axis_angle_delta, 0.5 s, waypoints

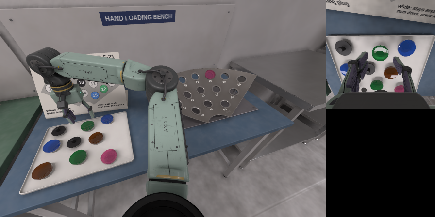R 625 360 935, 0 0 -100, 31 -95 0, 67. Base. Head 0 42. Camera 239 0 1335, 74 0 -67, 0 -100 0

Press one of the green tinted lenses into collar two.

position: 0.0 0.1 -1.9; rotation: 0.94 -0.31 -0.15 0.2; gripper: 7.4
base: -0.1 0.0 0.0
